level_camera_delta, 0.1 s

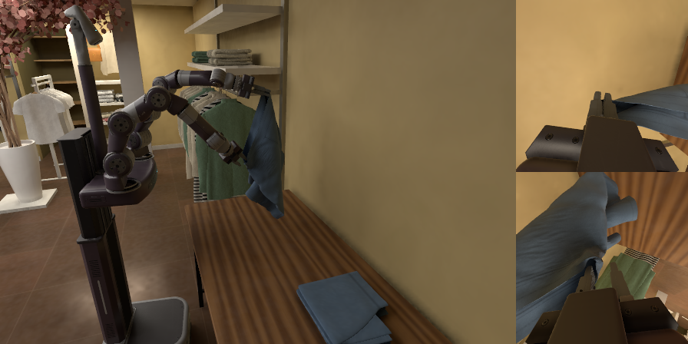R -85 471 1377, 43 62 65, -72 67 -16, 30. L 40 157 1391, 95 29 9, -29 96 -3, 6. Base. Camera 877, 0 36 93, 100 1 0

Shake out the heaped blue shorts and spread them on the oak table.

R505505504500500499500 L500499500500500500499
